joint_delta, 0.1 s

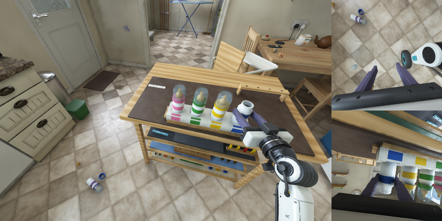R joints -13 -1 18 130 -153 42 -22, 517 -320 964, 98 0 -20, 0 100 0, 53. L joints -15 63 -64 93 -164 30 64, 78 392 522, -1 1 -100, 0 -100 -1, 69. Torso joints 381. Base. Head 0 46. Camera 151 0 1351, 70 0 -72, 0 -100 0

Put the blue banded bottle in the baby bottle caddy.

R495501498493505488495487 B500500500
